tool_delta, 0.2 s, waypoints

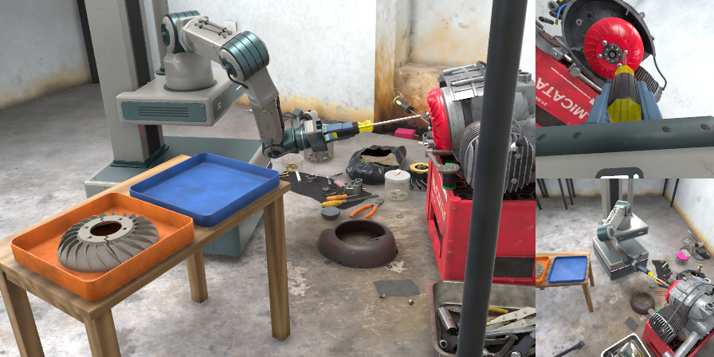R 201 561 1530, 98 -18 -12, -21 -77 -60, 31. Base. Camera 952, -2 42 91, 100 6 0

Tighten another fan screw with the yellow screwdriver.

R502499501500500500490 B500500500
